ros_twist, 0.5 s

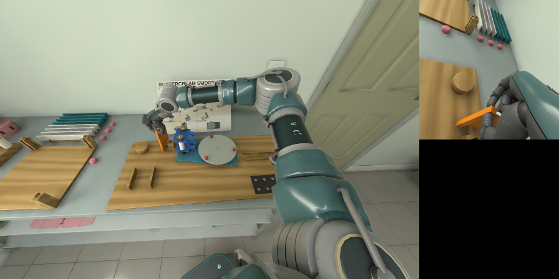R 642 -54 131, 3 2 -100, 83 56 4, 2, tips 17 33 106, 19 56 108, 6 44 74, -10 40 66, -21 39 59. Base. Head -29 46. Camera 125 -42 564, 61 -33 -72, -48 -88 0

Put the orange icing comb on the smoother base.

twist: {linear: {x: 0.002, y: 0.001, z: 0.034}, angular: {x: 0.00, y: 0.00, z: 0.00}}
gripper: {position: 0.000}
thumb: {thumb_x: 0.001, thumb_y: 0.011, thumb_z: -0.004}
index: {index_x: 0.002, index_y: -0.010, index_z: -0.004}
middle: {middle_x: 0.000, middle_y: 0.000, middle_z: -0.007}
ring: {ring_x: 0.000, ring_y: 0.000, ring_z: -0.007}
little: {little_x: 0.002, little_y: 0.002, little_z: -0.006}
cmd_vel: {linear: {x: 0.000, y: 0.000}, angular: {z: 0.000}}
head: {pan: 0.00, tilt: 0.00}
